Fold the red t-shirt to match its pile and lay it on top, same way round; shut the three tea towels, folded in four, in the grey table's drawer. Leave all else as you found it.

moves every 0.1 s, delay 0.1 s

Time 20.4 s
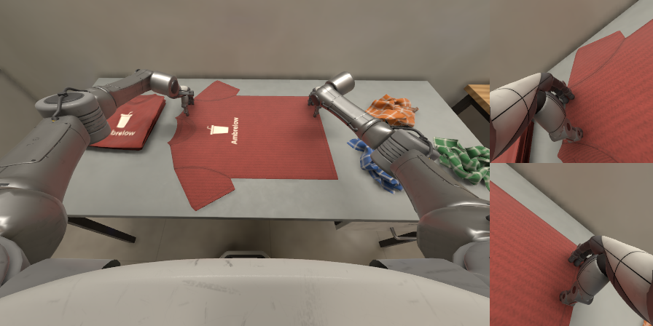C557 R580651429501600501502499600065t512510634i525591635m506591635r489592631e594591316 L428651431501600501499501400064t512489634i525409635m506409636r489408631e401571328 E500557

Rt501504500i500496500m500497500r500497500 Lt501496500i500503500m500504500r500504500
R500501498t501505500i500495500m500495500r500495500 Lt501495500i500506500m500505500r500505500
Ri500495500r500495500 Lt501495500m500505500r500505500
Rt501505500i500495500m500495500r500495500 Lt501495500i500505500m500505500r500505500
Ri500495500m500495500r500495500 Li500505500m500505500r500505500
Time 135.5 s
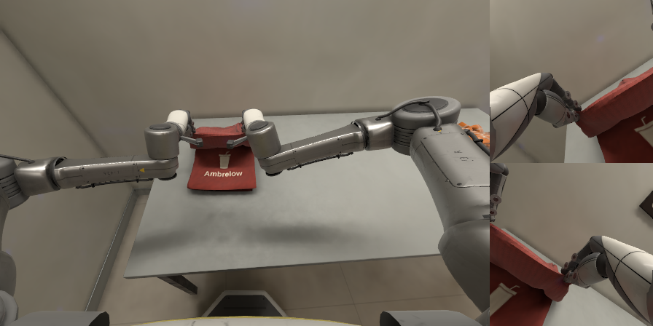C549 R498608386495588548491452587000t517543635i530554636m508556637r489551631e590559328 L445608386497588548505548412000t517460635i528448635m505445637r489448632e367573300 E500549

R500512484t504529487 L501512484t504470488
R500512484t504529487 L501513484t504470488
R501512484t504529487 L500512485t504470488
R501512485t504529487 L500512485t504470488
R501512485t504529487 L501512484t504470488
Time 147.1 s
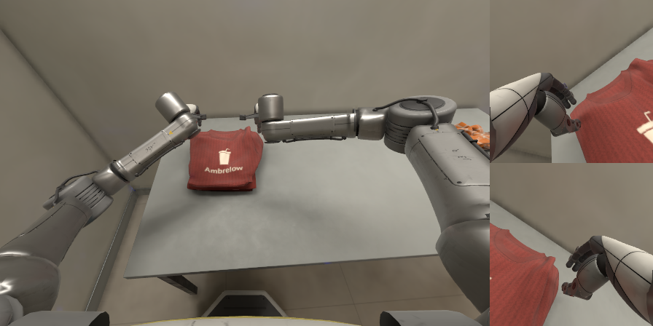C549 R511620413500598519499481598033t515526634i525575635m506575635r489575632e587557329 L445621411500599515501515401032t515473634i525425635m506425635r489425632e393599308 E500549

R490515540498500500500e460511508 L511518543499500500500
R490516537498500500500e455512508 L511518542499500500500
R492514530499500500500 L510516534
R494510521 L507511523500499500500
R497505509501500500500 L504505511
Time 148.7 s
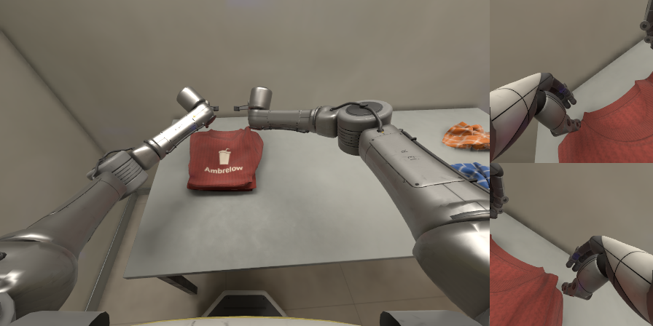C549 R505628434500599515498485599033t515526634i525575635m506575635r489575632e563562334 L451631434500599512502512401032t515473634i525425635m506425635r489424632e415591322 E500549

R496501498502490501500r500502500 L501503504
R496502498502487501500 L500504505
R496503498502486501500 L500506505499500500500
R495504497502486501500 L501506505
R496505498502486501500 L501507504
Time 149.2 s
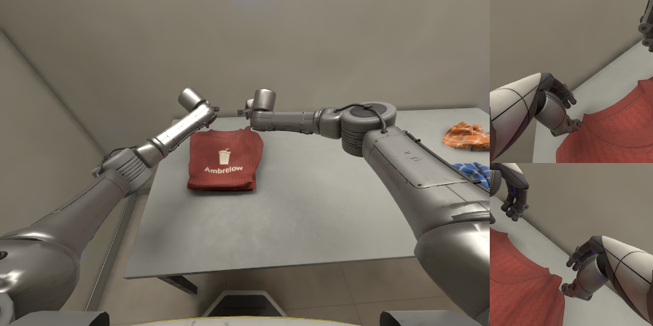C549 R502630434496598518478482596036t514524634i525577635m506577635r489578632e567564333 L452634438500599511502511401032t515473634i525425635m506425635r489424632e420589324 E500549

R498505498502487501500 L500507502
R499506498502487501500e497500500 L500508501500500500500
R499507498502488501500e496499499 L501509500
R500508498502493501500e494503500 L501509499499500500500
R500511497e492508500 L500510498
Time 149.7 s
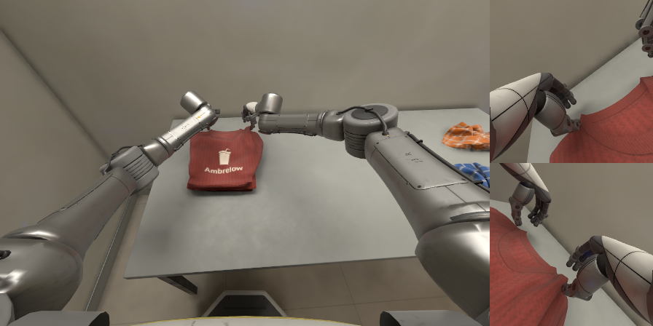C549 R501634434490598519457478587037t514524634i525577635m506577635r489578632e567565333 L452639439500599510502510401032t515473634i525425635m506425635r489424632e423589324 E500549

R501512497500500500500e491511499 L500511498499500501500
R501514497 L501512497
R500512497 L501509498
R500509497 L501510497
R500505499 L501510498499500499500
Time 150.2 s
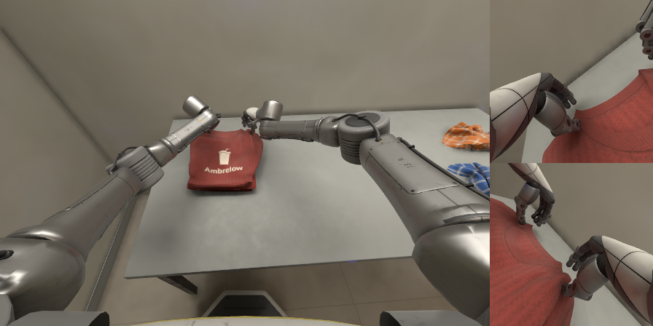C549 R501640434490598520456478587036t514524634i525577635m506577635r489578632e565570332 L452644440499600509501509400032t515473634i525425635m506425635r489424632e426590325 E500549

hold
Lt499503501
hold
hold
Rt500500501
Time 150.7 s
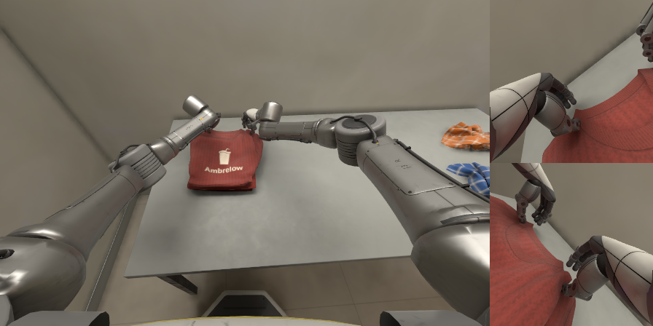C549 R501641434490598520456478587036t514524634i525577635m506577635r489578632e564570333 L452644440500600507501507400031t515472633i525425635m506425635r489424632e427589327 E500549

hold
Lt499503502
hold
Lt499504502
hold
L500510498t499505501
L500510498499500500500
Rt500500499 L500509498497500500500
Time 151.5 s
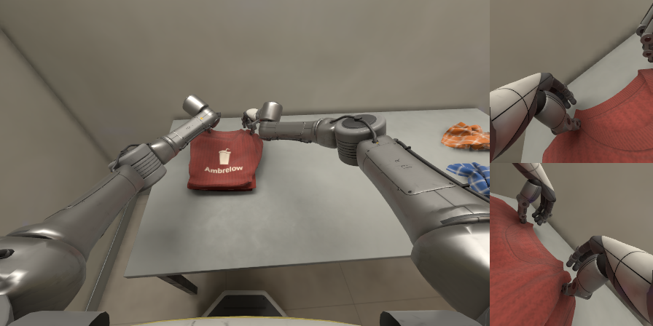C549 R501641434490598519456478587036t514525635i525577635m506577635r489578632e564570333 L452644440500600507501507400031t515472635i525425635m506425635r489424632e427588327 E500549

L500508498496499500500
L500508498495499500500t499506500
Rt500499500 L500506498494500500500
L501507497494500499500t499506500
L501505497496500500500e534477508
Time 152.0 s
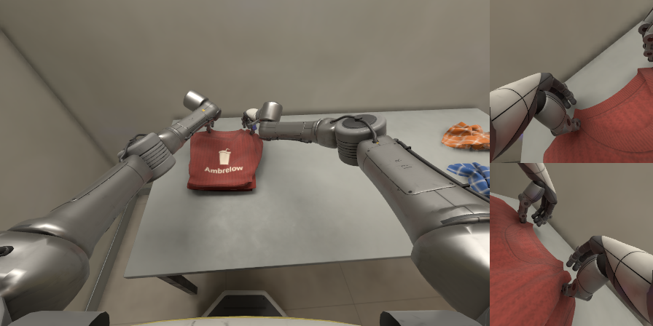C549 R501641434490598519456478587036t514524634i525577635m506577635r489578632e565570332 L452644440500600495501495400032t515473634i525425635m506425635r489424632e438579330 E500549

L502502496498499500500t499506501e527481507
R500501498 L500501496499499500500e512488503
Rt500500501 Le500495503
L498501495
hold
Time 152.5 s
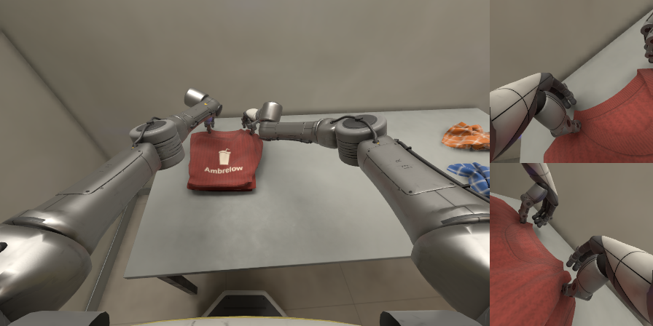C549 R501641434490598519456478587036t514525634i525577635m506577635r489578632e565570332 L452645440500600492501492400034t514475634i525425635m506425635r489424632e443573332 E500549

Lt500503501
Rt500499500 L499502494500500500500t500502501
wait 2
Lt500502500
R500501498t501503500i500496500m500497500r500496500 L500503494t501496500i500502501m500503500r500504500
R501501497t501505500i500495500m500496500r500494500 L501502492t501494500i500503501m500505500r500506500e496512498
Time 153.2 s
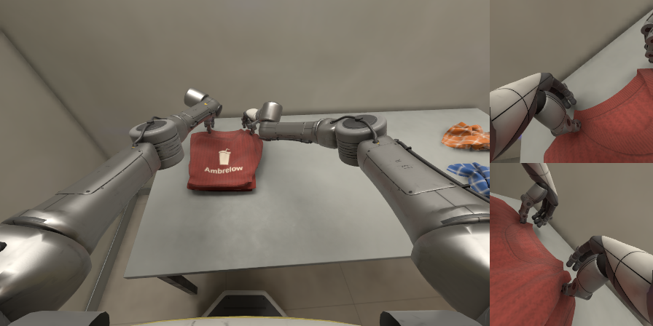C549 R501641434490598519456478587034t514525634i525576635m506576635r489577632e565570332 L452645440500600492501492400033t514474634i525425635m506426635r489425632e443573332 E500549

R501501496i500495500m500496500r500494500 L499502492i500504500m500505500r500506500e490516496
Rt501504500i500495500m500496500r500494500 L497502492t501494500i500506500m500505500r500506500e487516497
R501500497t501504500i500495500m500496500r500494500 L498502492t501494500i500506500m500505500r500506500e488512496
R501500496t501504500i500495500m500496500r500494500 L498502493t500500499i500506500m500505500r500506500e490509497
R501501496t501504500i500495500m500496500r500494500 L499502493t500502500i500506500m500505500r500506500e493506498
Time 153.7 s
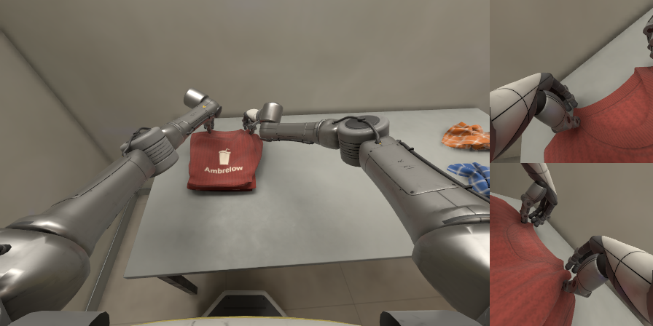C549 R501641433490598520456478587020t516532634i525567636m506569635r489566632e567570332 L452644438500600492501492400017t516467634i525434636m506434635r489436632e436579330 E500549

R501500497t501504500i500494500m500496500r500494500 L499501493i500506500m500505500r500506500e495505498
R501499496t501504500i500494500m500496500r500494500 L499501492i500506500m500505500r500506499
R501500496t501504500i500494500m500496500r500494500 L499501492i500507500m500505500r500506499
R501500496t501504500i500494500m500496500r500494500 L499501493i500504500m500505500r500506500
R500499496t501504500i500494499m500496500r500494499 L500501493i500503498m500505500
